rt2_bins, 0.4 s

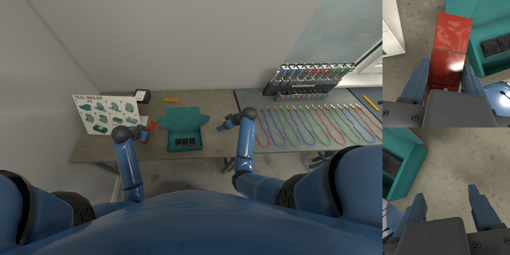R 531 -237 156, 27 37 -89, 62 -77 -13, 64. L 482 224 205, 49 -19 -85, -45 -89 -7, 49. Base. Camera 99 -5 858, 53 -4 -85, -7 -100 0

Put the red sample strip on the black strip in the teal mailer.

0 142 140 140 143 110 177 81 127 102 95 138 131 72 149 128 128 128
